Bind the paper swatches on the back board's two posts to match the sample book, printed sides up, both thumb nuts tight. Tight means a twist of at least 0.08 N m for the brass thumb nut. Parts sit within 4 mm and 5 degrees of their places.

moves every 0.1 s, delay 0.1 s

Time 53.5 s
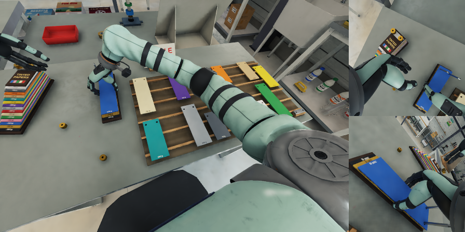C560 R444598331500600502406501465054t515503605i518570605m503570606e533569320 L410568329571569514570428497030t513482604i520440606m505439605e403504248 E474549

Rt500498500i500501500m500502500
Rt500498500i500502500m500503500
Rt500498500i500503500m500503500
Rt499497500i500507500m500507500
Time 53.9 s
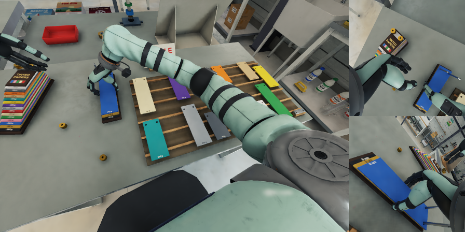C560 R444598331500600502406501465060t515500604i518572605m503573606e533569320 L410568329571569514570428497030t513482604i520440606m505439605e403504248 E474549

Rt499499500
Rt498501500
Rm500501499
hold
hold
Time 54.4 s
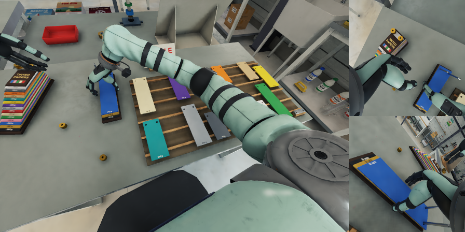C560 R444598331500600502406501465066t513500604i518578605m503578605e533569320 L410568329571569514570428497030t513482604i520440606m505439605e403504248 E474549

Rt500501500
hold
R502494499
R503486500e499497500
R512483503
R526484507
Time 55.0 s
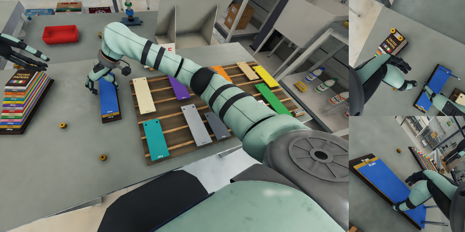C560 R445595331500600502406501465065t513501604i518578605m503578605e535568321 L410568329571569514570428497030t513482604i520440606m505439605e403504248 E474549

R539487511
R547491512
R552493510499501500500
R554495505
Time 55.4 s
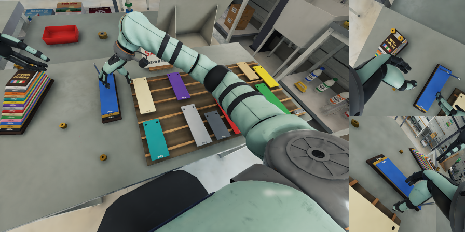C560 R462591336499600502406500465065t513501604i518578605m503578605e552568325 L410568329571569514570428497030t513482604i520440606m505439605e402504248 E474549

R554497500
R554499496
R553499494
R553499494
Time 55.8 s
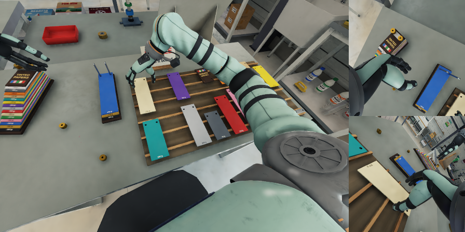C560 R483590337499600502406500466065t513501604i518578605m503578605e570568323 L410568329571569514570428497030t513482604i520440606m505439605e402504248 E474549

R554499494499500499500e546498483
R554500493
R553500493
R553500493499500499500
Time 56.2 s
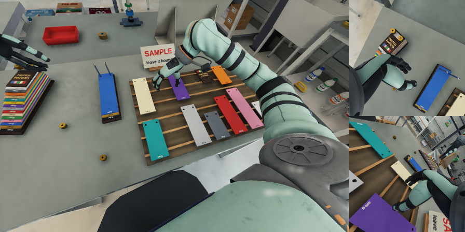C559 R506590335499600502406500466065t513501604i518578605m503578605e591567316 L410568329571569514570428497030t513482604i520440606m505439605e402504248 E474549

R553499494
R553499494e538487470
R553499493499501499500e534486468
R553500493e531485467
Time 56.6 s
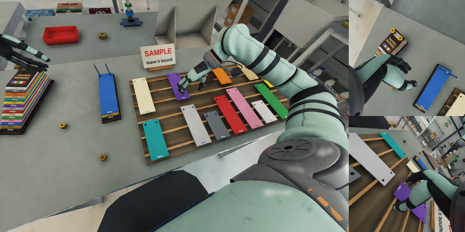C560 R530590333499600502406500467065t513501604i518578605m503578605e611561303 L410568329571569514570428497030t513482604i520440606m505439605e402504248 E474549

R554499493499500499500e527488466
R553499493
R553500494499500499500
R553501493
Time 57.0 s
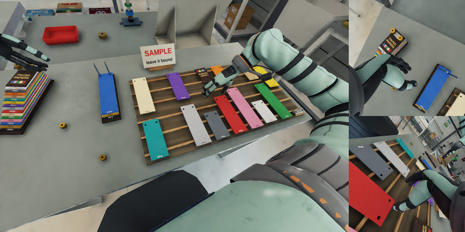C559 R556591330499600501405499468065t513501604i518578605m503578605e626557283 L410568329571569514570428497030t513482604i520440606m505439605e402504248 E474549

R551502493
R547505494
R538507495
R526507496
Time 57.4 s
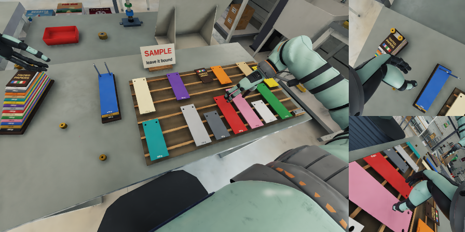C559 R578593328499600501405499468065t513501604i518578605m503578605e630559272 L410568329571569514570428497030t513482604i520440606m505439605e402504248 E474549

R515505497
R506501498
hold
hold
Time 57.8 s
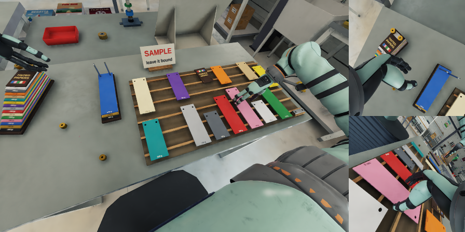C559 R583595327499600500405500468065t513501604i518578605m503578605e630559270 L410568329571569514570428498030t513482604i520440606m505439605e402504248 E474549

hold
hold
R499498498
R498498498
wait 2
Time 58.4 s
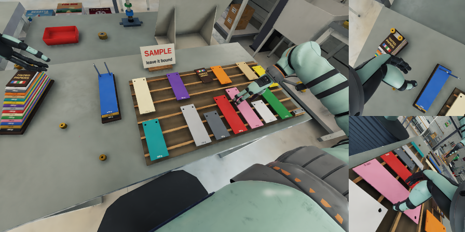C559 R583595327500600500405500468065t513501604i518578605m503578605e630559270 L410568329571569514570428497030t513482604i520440606m505439605e402504248 E474549

hold
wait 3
R500503499
R499508499
R499508499
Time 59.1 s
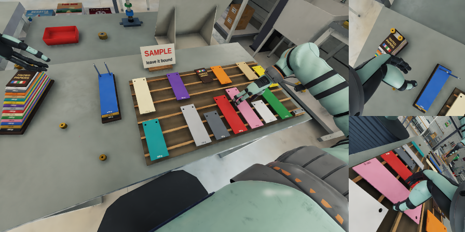C559 R583597327500600500405500468065t513501604i518578605m503578605e630560271 L410568329571569514570428497030t513482604i520440606m505439605e402504248 E474549

R500506499
R500503499
hold
hold
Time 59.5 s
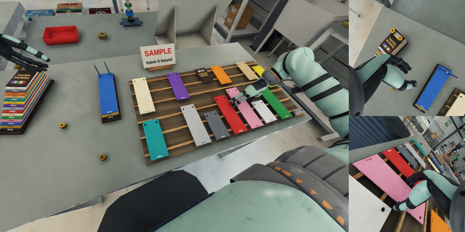C559 R583599327500600500405500468065t513501604i518578605m503578605e630562270 L410568329571569514570428497030t513482604i520440606m505439605e402504248 E474549

hold
Rt501510500i500491500m500492500
hold
Ri500492500m500492500
Rt501509500i500491500m500493500
Rt501511500i499490500m501493500
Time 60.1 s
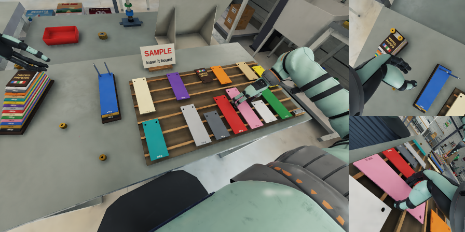C559 R583600327500600500405500468055t514505604i518572605m503572605e630562270 L410568329571569514570428497030t513482604i520440606m505439605e402504248 E474549

Rt501512500
hold
Ri500493499
Rt500513499
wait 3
R499492498
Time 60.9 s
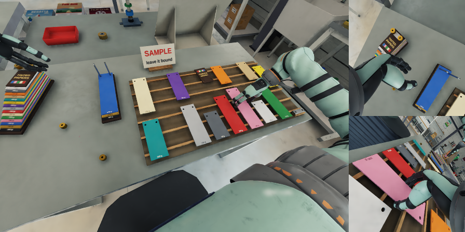C559 R583600327500600500405500468054t514505604i518570605m504571606e630562270 L410568329571569514570428497030t513482604i520440606m505439605e402504248 E474549

R499484498
R498474499
R494467499
R481470500
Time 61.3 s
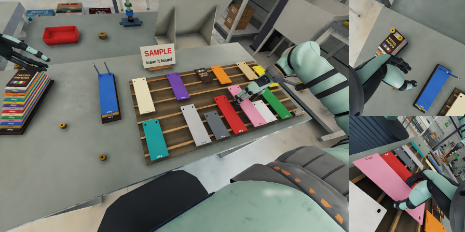C559 R582591327500600500405500468054t514505604i518570605m504571606e631556271 L410568329571569514570428497030t513482604i520440606m505439605e402504248 E474549

R466477501499500500500
R455486502
R448493503e488488530 Le501502503
R446495503500499501500
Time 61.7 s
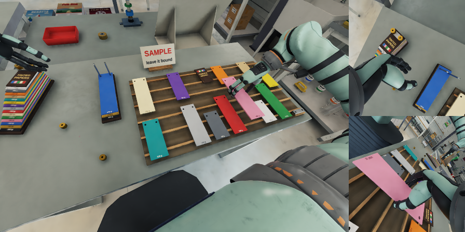C559 R569584328501600499405500467054t514505604i518570605m504571606e628550279 L410568329571569514570429498030t513482604i520440606m505439605e402504248 E474549

R445495502
R446495502e479483535
R447496502e476506537 Le501502504
R446496503e471524539
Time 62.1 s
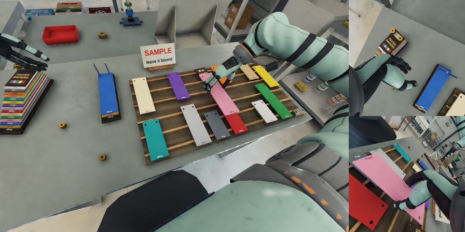C560 R542582330501600499406501466054t514505604i518570605m504571606e618543297 L410568329571569515570429497030t513482604i520440606m505439605e402504248 E474549

R445495503500500501500e464529541
R444495502
R444496502
R444495502
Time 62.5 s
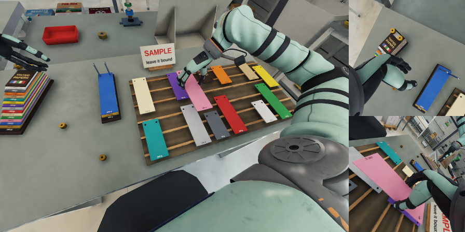C560 R518581331501600498406500466054t514505604i518570605m504571606e600553313 L410568329571569514570429498030t513482604i520440606m505439605e402504248 E474549

R444495502
R445495502
R445495502
R445496502500499501500
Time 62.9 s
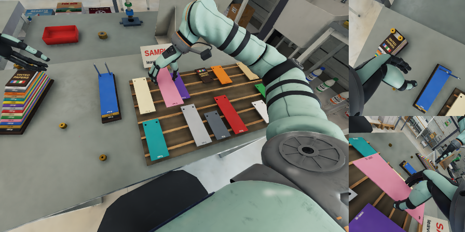C560 R494579333501600498406500466054t514505604i518570605m504571606e579556324 L410568329571569514570428497030t513482604i520440606m505439605e403504248 E474549

R445496502
R445496502
R445497502
R445499502
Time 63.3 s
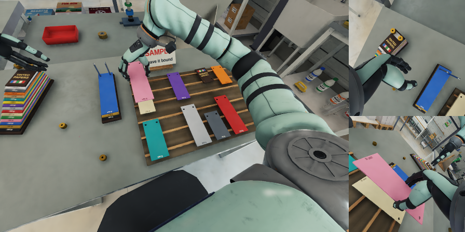C560 R473578334501600497406500465054t514505604i518570605m504571606e561556327 L410568329571569514570428497030t513482604i520440606m505439605e403503248 E474549

R447501502
R454502501
R461502500
R472502500
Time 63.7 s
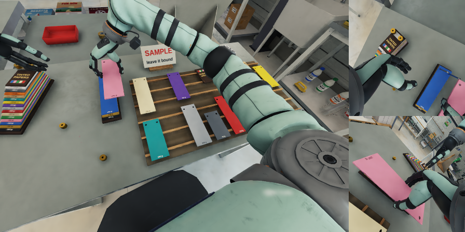C560 R451579335501600496406500465054t514505604i518570605m504571606e539554326 L410568329571569514570428497030t513482604i520440606m505439605e403503248 E474549

R483501500
R492500499
hold
hold
